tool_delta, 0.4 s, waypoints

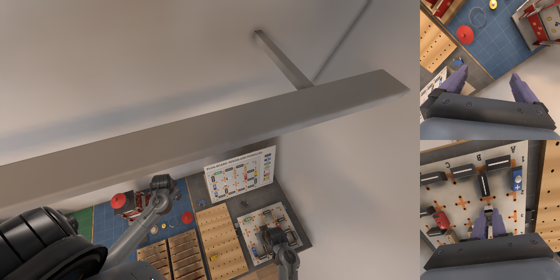R 273 964 -40, 0 100 0, -95 0 -31, 15. L -194 833 152, 0 100 0, -84 0 54, 94. Base. Camera 1020, 0 87 49, 100 0 0

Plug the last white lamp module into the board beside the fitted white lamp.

R500501506500500500485 L500500500 B500500500
